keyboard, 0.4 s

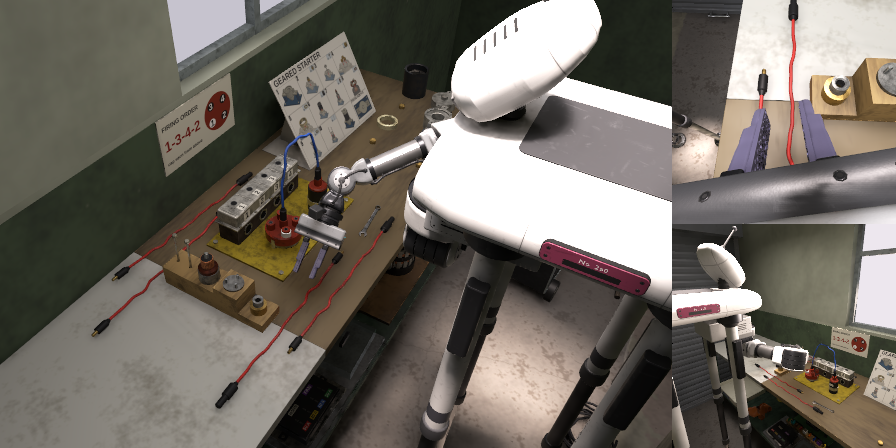R -33 1015 927, -36 66 -66, -93 -18 32, 29. Base. Camera 1145, 3 68 73, 100 -4 0

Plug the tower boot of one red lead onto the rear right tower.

> a14 f32 s84 k9 e3 l5
